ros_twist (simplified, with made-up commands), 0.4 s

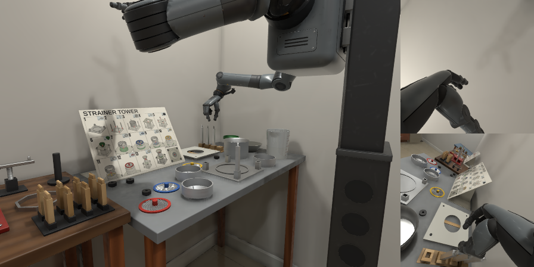R 624 -327 194, -2 -1 -100, 39 92 -2, 16, tips 17 24 124, 25 69 125, 6 44 75, -13 41 66. L 653 231 631, 81 59 4, -59 81 -7, 96, tips 17 13 122, 29 -106 123, 6 -107 125, -18 -107 121. Base. Camera -131 775 312, 60 -79 -15, -80 -60 0

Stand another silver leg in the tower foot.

right_twist: {linear: {x: 0.022, y: -0.057, z: -0.029}, angular: {x: 0.00, y: 0.00, z: -0.19}}
right_gripper: {position: 0.016}
right_thumb: {thumb_x: 0.000, thumb_y: 0.000, thumb_z: 0.000}
right_index: {index_x: 0.000, index_y: 0.000, index_z: 0.000}
right_middle: {middle_x: 0.000, middle_y: 0.000, middle_z: 0.000}
right_ring: {ring_x: 0.000, ring_y: 0.000, ring_z: 0.000}
left_twist: {linear: {x: 0.000, y: 0.000, z: 0.000}, angular: {x: 0.00, y: 0.00, z: 0.00}}
left_gripper: {position: 0.096}
left_thumb: {thumb_x: 0.000, thumb_y: 0.000, thumb_z: 0.000}
left_index: {index_x: 0.000, index_y: 0.000, index_z: 0.000}
left_middle: {middle_x: 0.000, middle_y: 0.000, middle_z: 0.000}
left_ring: {ring_x: 0.000, ring_y: 0.000, ring_z: 0.000}
cmd_vel: {linear: {x: 0.000, y: 0.000}, angular: {z: 0.000}}
